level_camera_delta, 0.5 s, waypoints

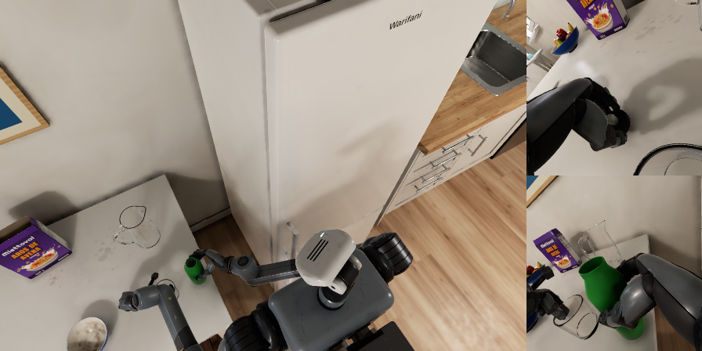R -316 1352 432, -81 46 -37, -42 -1 91, 60, tips 16 10 124, 27 86 124, 6 86 124, -16 82 121. L -553 1433 320, 1 100 -1, 99 -1 -10, 38, tips 16 -18 124, 26 -72 125, 6 -73 124, -13 -40 60. Camera 2217, -3 84 54, 100 4 0

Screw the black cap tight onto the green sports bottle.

R500500500500500500486t503534493i498480498m500488498r500495499 L528408506507501480481t504468491i499516496m500518494r500499497
